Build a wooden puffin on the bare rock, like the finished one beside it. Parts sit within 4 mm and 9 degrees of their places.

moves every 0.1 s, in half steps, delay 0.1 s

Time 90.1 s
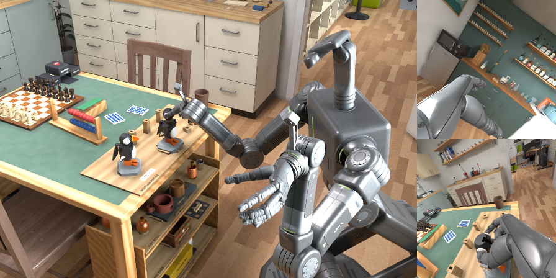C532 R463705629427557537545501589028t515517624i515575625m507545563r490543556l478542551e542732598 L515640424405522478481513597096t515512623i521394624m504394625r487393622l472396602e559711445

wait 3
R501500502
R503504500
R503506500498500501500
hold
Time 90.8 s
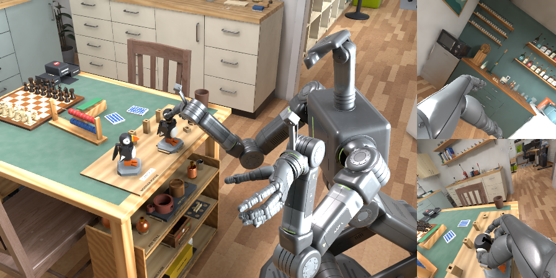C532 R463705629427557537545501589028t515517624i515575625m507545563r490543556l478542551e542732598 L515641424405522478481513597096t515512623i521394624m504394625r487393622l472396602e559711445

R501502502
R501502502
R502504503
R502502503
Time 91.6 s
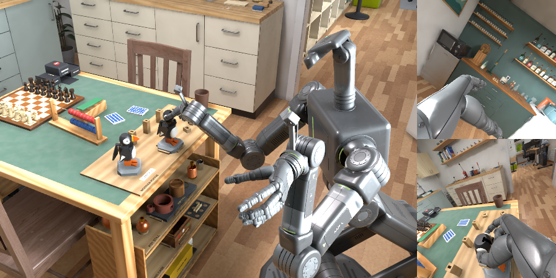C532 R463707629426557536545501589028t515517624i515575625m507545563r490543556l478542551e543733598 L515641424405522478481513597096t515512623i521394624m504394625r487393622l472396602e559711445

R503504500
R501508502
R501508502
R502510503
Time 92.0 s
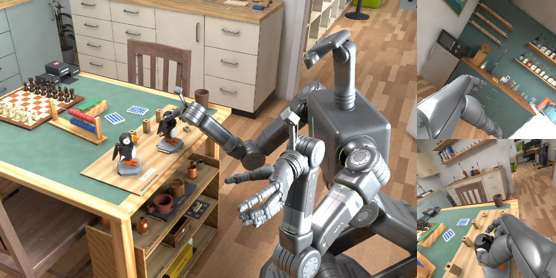C532 R463708629427557536545501589028t515517624i515575625m507545563r490543556l478542551e544734598 L515641424405522478481513597096t515512623i521394624m504394625r487393622l472396602e559711445

R502506503
R501502502
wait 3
Rt502517497
hold
hold
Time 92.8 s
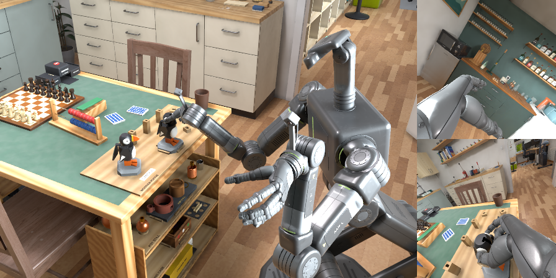C532 R463710629427557536545501589028t515517624i515575625m507545563r490543556l478542551e545735598 L515641424405522478481513597096t515512623i521394624m504394625r487393622l472396602e559711445

Rt501509499i500491499
Rt499500500i500500501
Rt499499500i500501500
Rt500498500i501501500
Rt500498500i500501499
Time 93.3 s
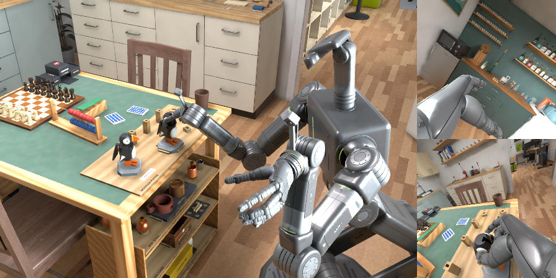C532 R463710628426557536545501589030t515516624i515577626m507545563r490543556l478542551e545734598 L515641424405522478481513597096t515512623i521394624m504394625r487393622l472396602e559711445

Rt500498500i500502500
Rt500493500i500508500m500499504r500499502l501498502
Ri500508500m500498507r500498506l500499503
Rm500498507r500499505l501498506
Rm500500506r500499503l500499504
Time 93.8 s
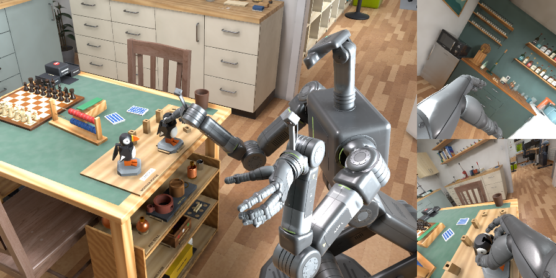C532 R463710629426557536545501589040t515509624i515584626m507544566r490541559l478541553e545735598 L515641424405522478481513597096t515512623i521394624m504394625r487393622l472396602e559711445

R509486498m500500505r500500502
R520468493t500502500i500499500r500499505l500499503
R536446491t500508500i500493500
R549432496t500512500i500488500l501500502
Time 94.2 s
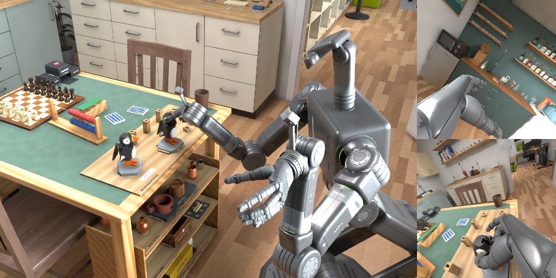C532 R464707628427557536545501589042t515508624i515586625m507543573r490541563l478539557e544734597 L515641424405522478481513597096t515512623i521394624m504394625r487393622l472396602e559711445

R555460524t500511500i500488500e503504520
R554510560499500498500t500509500i500488500
R549550586499500496500t500508500i500489500
R544560589t500509500i500495500
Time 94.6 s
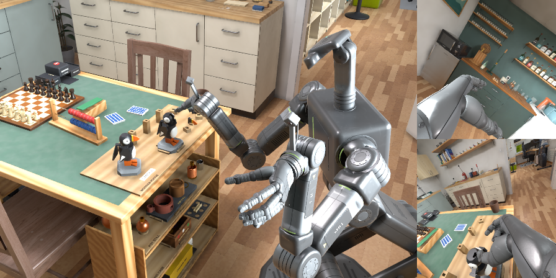C532 R474700632427558536545501589022t515521624i515572625m507543574r490540566l479539559e545735601 L516641424405522478481513597096t515512623i521394624m504394625r487393622l472396602e559711445

R544562589500500497500t500503500i500496500
R543562588t500504500e565540551
R543562588500500497500t500503499i500495499r500500499e565534551
R543562588499500496500t500501500i500499500e566530546
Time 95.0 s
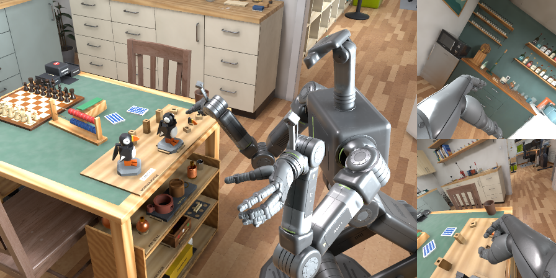C532 R483713650428559535544501590012t515527624i515565626m507543574r490540566l479539559e558745611 L515640424405522478481513597096t515512623i521394624m504394625r487393622l472396602e559711445

R540558585t500501500e566522548
R534556577499502498500e563516548
R519546556e545510534
R502538533
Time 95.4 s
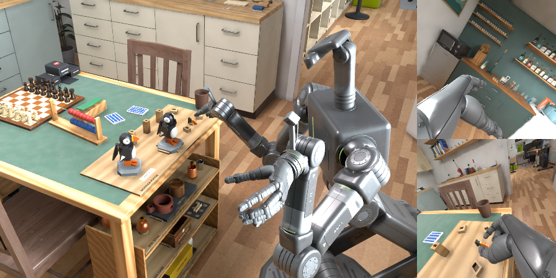C532 R491726667429561535544500590009t515529624i516564626m507543574r490540566l479539559e572750621 L515640424405522478481513597096t515512623i521394624m504394625r487393622l472396602e559711445

R495522514
hold
R500500500
hold
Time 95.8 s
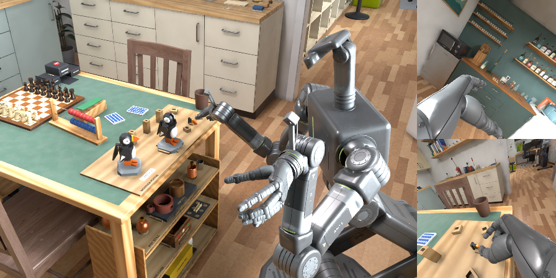C532 R491732672429561535545500589009t515530624i516564626m507543574r490540566l479539559e575751622 L515641424405522478481513597096t515512623i521394624m504394625r487393622l472396602e559711445

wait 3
R494508505499500498500
R486520508
R480528513
R480528513t500502500i500497500
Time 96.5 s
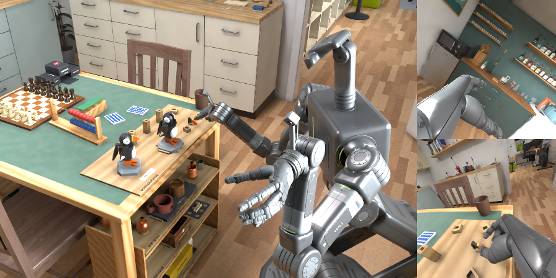C532 R489734672430562535545500589009t515530624i516564626m507543574r490540566l479539559e575751622 L515640424405522478481513597096t515512623i521394624m504394625r487393622l472396602e559711445

R483522510t500505500i500495500
R488516507i500494500
R494510505t500504500i501494500
Rt500504500i501494500
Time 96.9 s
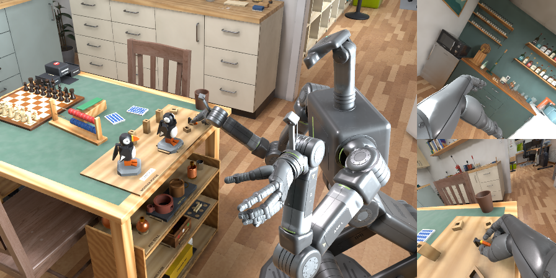C532 R485739674430562535545500589003t515533624i516559626m507543574r490540566l479539559e574750622 L515640424405522478481513597096t515512623i521394624m504394625r487393622l472396602e559711445

R501500502t500504500i501494500
Rt500504500i501495499
Rt500502499
Rt500507498i501493497m500500499r500500499l500500499
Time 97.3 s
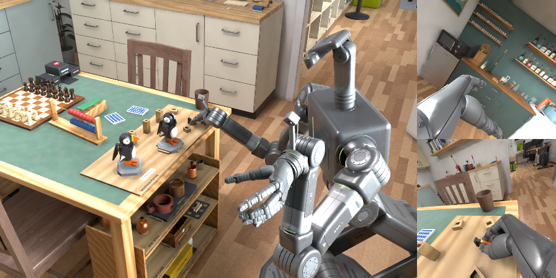C532 R485740675430562535545500589000t515536625i517554626m507543574r490540566l479539559e574750622 L515640424405522478481513597096t515512623i521394624m504394625r487393622l472396602e559711445

R500496500t501511496i502489496m500500497r500500497l500500497
R500480500t501512496i502489496l501500497
R500458497i501488496m500500497r500500497e483492510
R496438485498500501500m500500497r500500497l501501498
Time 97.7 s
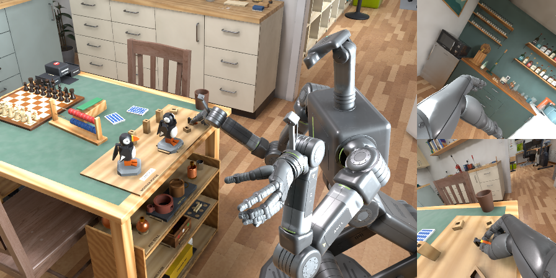C532 R485739675430562535545500589000t515537624i518554626m507543571r490540563l479539557e573750622 L515640424405522478481513597096t515512623i521394624m504394625r487393622l472396602e559711445

R491426467497500502500m500500497l500500498
R482428441495500504500m500500497r500500497l500500498
R477434425494500505500i502488495m500500497l500500498
R474438417492500506500m500500497r500501497l500501498e440474460
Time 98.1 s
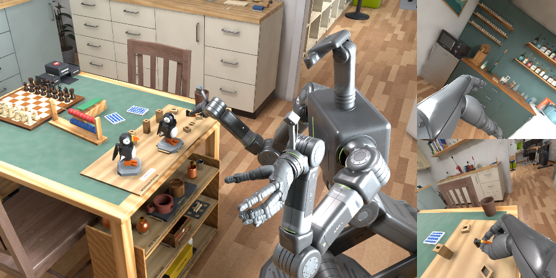C532 R482725668429562534545503589000t515538624i516553626m507543568r490540560l479540554e565747621 L515640424405522478481513597096t515512623i521394624m504394625r487393622l472396602e559711445

R474438417490502507500e440470460
R475440416492502506500m500501498r500501498l500501498
R474440415491500504500
R474440417491500504500
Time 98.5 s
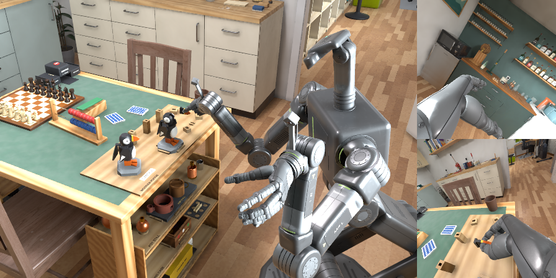C532 R477713651427560531546510588000t515537624i516553626m507544565r490541557l478541552e552741612 L515640424405522478481513597096t515512623i521394624m504394625r487393622l472396602e559711445

R474440417492500506500m500501499r500501499l500501499
R477446425492500506500e456458458
R481456437494500505500
R488478457494500502500t503511497m500500499r499502500
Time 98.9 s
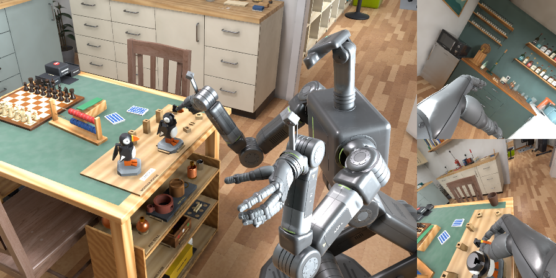C532 R471701633425560528545516588000t515537624i516553626m507545563r490542556l478542551e542732601 L515641424405522478481513597096t515512623i521394624m504394625r487393622l472396602e559711445

R494500475
R498508491498500501500
hold
hold
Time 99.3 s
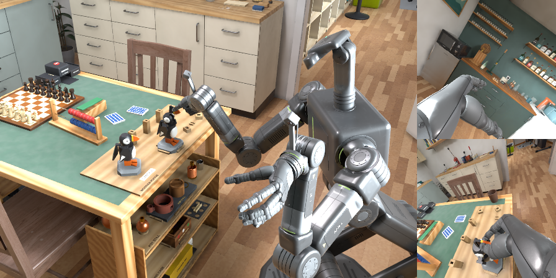C532 R469699627424560527545519587000t515537624i516553626m507545563r490543556l478542551e540730597 L515641424405522478481513597096t515512623i521394624m504394625r487393622l472396602e559711445

hold
hold
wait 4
R501502502497506502500
R500504500495510504500
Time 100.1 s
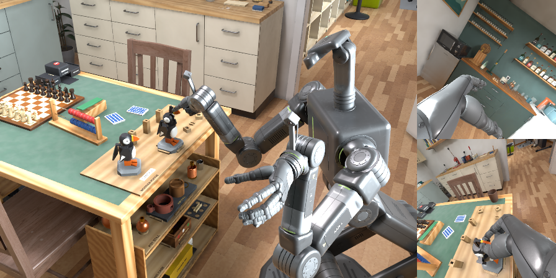C532 R469699627424559527546519587000t515537624i516553626m507545563r490543556l478542551e540730597 L515641424405522478481513597096t515512623i521394624m504394625r487393622l472396602e559711445

R499504498495510504500e497496500
R500504500497508502500
R501504502
R503506500
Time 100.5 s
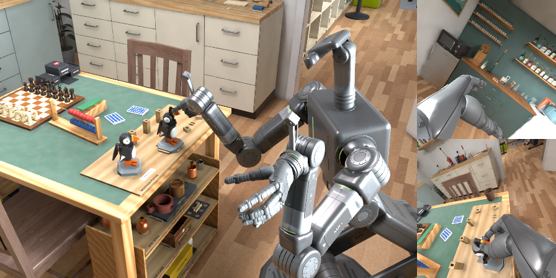C532 R469701627425558530551523583000t515537624i516553626m507545563r490543556l478542551e539729597 L515641424405522478481513597096t515512623i521394624m504394625r487393622l472396602e559711445

hold
R502502503
Rt502512496i502489496
R504502505
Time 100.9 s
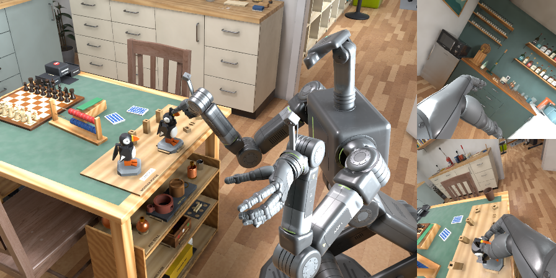C532 R469702627425559530551523583000t515537624i516553626m507545563r490543556l478542551e540730596 L515641424405522478481513597096t515512623i521394624m504394625r487393622l472396602e559711445

R502502503505500496500e501502512
R500502500512500493500
R498502497518500491500
R498504494520500490500
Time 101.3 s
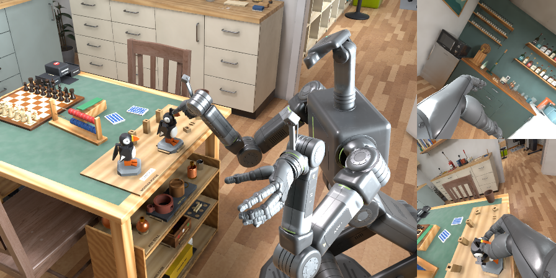C532 R469702627426559533551516584000t515538624i517553626m507545562r490543556l478542551e540730598 L515640424405522478481513597096t515512623i521394624m504394625r487393622l472396602e559711445

R499502496518500491500
R500502497514500492500
hold
R501500502503500498500
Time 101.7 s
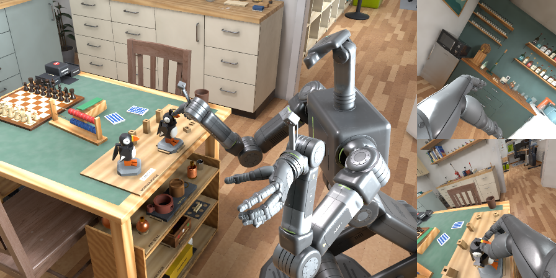C532 R468703626430559540552503585000t515538624i517553626m507545562r490543556l478542551e541731600 L515641424405522478481513597096t515512623i521394624m504394625r487393622l472396602e559711445

hold
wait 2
R501502502
R501506502
R501508502498498501500
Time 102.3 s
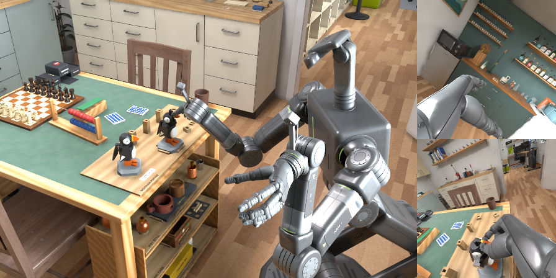C532 R468704626430559541552502585000t515538624i517554626m507545562r490543556l478542551e541731600 L515641424405522478481513597096t515512623i521394624m504394625r487393622l472396602e559711445

R501508502
R502508503
R502508503
R502508503500498500500
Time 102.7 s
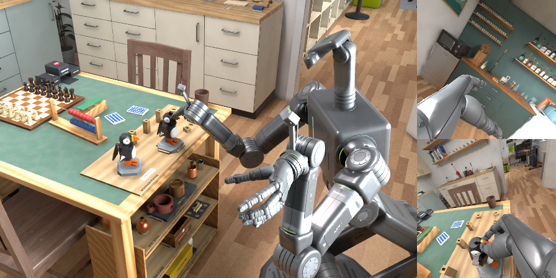C532 R468706626430559540551503586000t515538624i517554626m507545562r490543556l478542551e542732600 L515641424405522478481513597096t515512623i521394624m504394625r487393622l472396602e559711445

R501510502
R501510502
R501510502
R501506502
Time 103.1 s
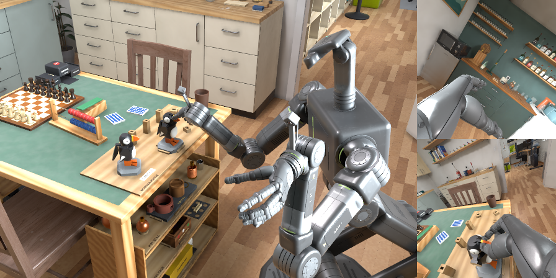C532 R468708626430559539551503586000t515538624i517554626m507545562r490543556l478542551e544734600 L515641424405522478481513597096t515512623i521394624m504394625r487393622l472396602e559711445

hold
hold
hold
hold
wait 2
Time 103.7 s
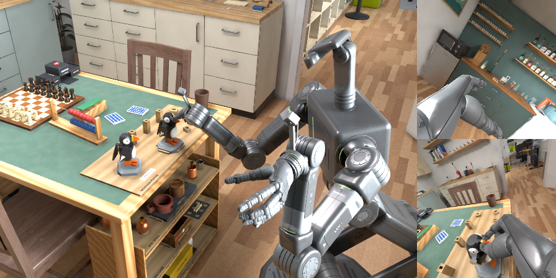C532 R468709626430559539551503586000t515538624i517554626m507545562r490543556l478542551e544734600 L515641424405522478481513597096t515512623i521394624m504394625r487393622l472396602e559711445

hold
R501498502499500498500t501506498i501494498
Rt501500500i500499500
Rt500499500i500501500
R502500503t500498500i500501500
Rt500498500i500502500
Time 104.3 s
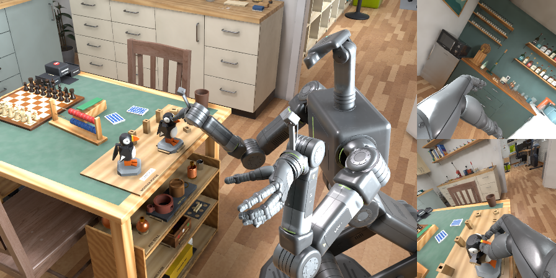C532 R468709626430560539551503586000t515536625i516555626m507545562r490543556l478542551e544734600 L515641424405522478481513597096t515512623i521394624m504394625r487393622l472396602e559711445

R502500503501500502500t500497500i500503500
R501498502t500492500i499509499m500499504r500498503l500499503
Rt500494500i499509499r500499503
Rm500499508r500498506l501498506
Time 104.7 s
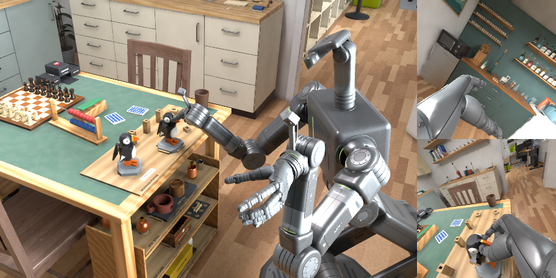C532 R468709626430559539551503586007t515530625i516561625m507544565r490542558l478541552e544734600 L515641424405522478481513597096t515512623i521394624m504394625r487393622l472396602e559711445

Ri499503500m500500505r500499504l501499503
R509490498m499501504r500500503l501498503
R517478493t500499500m499500502r500500502l501499503
R533462483t500494500i500506500m500500502r500500502
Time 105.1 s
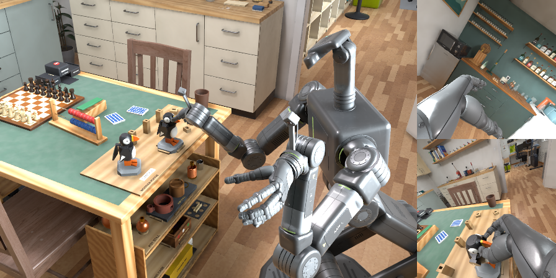C532 R469708625430559539551503586011t515528624i515566625m506544571r490541563l479539557e544734600 L515641424405522478481513597096t515512623i521394624m504394625r487393622l472396602e559711445

R548450477t500488500i500511500m500500502r500500502e498494464
R562448469t500484500i500516500m500500502l500500501e506498438
R571452462t500487500i500513500r500499501e517498423
R573460461t500492500e522498429
